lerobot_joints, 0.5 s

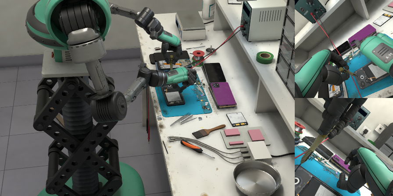R joints 14 18 -68 92 119 52 -89, 427 52 814, 60 12 -79, 77 16 62, 15, tips 17 26 106, 17 68 108, 7 44 74, -10 40 66, -21 39 59. L joints 8 45 -43 132 5 -80 59, 362 138 886, 0 0 -100, -100 -4 0, 6, tips 15 -36 125, 24 -57 126, 6 -58 125, -10 -42 59, -22 -40 54. Torso joints 344. Base. Camera 75 -1509 1888, 9 81 -58, 99 -12 -1
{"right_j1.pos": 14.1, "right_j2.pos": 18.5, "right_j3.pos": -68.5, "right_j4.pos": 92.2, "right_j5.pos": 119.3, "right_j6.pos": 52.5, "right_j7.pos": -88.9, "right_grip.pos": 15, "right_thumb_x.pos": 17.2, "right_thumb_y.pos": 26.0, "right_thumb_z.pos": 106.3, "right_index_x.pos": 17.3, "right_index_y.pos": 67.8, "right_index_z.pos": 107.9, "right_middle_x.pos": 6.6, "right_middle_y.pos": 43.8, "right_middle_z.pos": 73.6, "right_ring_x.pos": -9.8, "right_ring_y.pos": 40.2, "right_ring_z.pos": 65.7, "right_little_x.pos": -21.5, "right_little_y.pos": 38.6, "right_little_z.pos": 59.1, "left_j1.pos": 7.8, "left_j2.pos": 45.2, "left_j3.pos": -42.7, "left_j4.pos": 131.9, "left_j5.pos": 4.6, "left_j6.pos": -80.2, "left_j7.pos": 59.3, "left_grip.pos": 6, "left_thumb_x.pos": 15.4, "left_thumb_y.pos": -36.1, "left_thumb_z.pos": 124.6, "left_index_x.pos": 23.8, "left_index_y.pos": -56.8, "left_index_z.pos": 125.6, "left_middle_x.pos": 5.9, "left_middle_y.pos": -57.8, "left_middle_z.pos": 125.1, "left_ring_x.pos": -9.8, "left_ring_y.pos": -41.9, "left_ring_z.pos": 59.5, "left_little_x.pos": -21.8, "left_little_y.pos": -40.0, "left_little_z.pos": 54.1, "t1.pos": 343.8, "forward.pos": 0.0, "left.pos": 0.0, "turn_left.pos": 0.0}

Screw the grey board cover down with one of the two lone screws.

{"right_j1.pos": 14.1, "right_j2.pos": 18.4, "right_j3.pos": -68.5, "right_j4.pos": 92.1, "right_j5.pos": 119.2, "right_j6.pos": 52.5, "right_j7.pos": -88.8, "right_grip.pos": 16, "right_thumb_x.pos": 17.3, "right_thumb_y.pos": 25.1, "right_thumb_z.pos": 106.6, "right_index_x.pos": 16.9, "right_index_y.pos": 68.1, "right_index_z.pos": 107.8, "right_middle_x.pos": 6.6, "right_middle_y.pos": 43.8, "right_middle_z.pos": 73.7, "right_ring_x.pos": -9.9, "right_ring_y.pos": 40.2, "right_ring_z.pos": 65.8, "right_little_x.pos": -21.2, "right_little_y.pos": 38.6, "right_little_z.pos": 59.2, "left_j1.pos": 8.7, "left_j2.pos": 29.8, "left_j3.pos": -44.5, "left_j4.pos": 126.3, "left_j5.pos": -11.5, "left_j6.pos": -102.4, "left_j7.pos": 77.4, "left_grip.pos": 0, "left_thumb_x.pos": 15.5, "left_thumb_y.pos": -39.2, "left_thumb_z.pos": 123.9, "left_index_x.pos": 23.4, "left_index_y.pos": -55.1, "left_index_z.pos": 125.1, "left_middle_x.pos": 5.9, "left_middle_y.pos": -55.9, "left_middle_z.pos": 123.6, "left_ring_x.pos": -9.9, "left_ring_y.pos": -41.9, "left_ring_z.pos": 59.5, "left_little_x.pos": -21.1, "left_little_y.pos": -40.8, "left_little_z.pos": 53.3, "t1.pos": 344.2, "forward.pos": -0.2, "left.pos": 0.0, "turn_left.pos": 0.0}
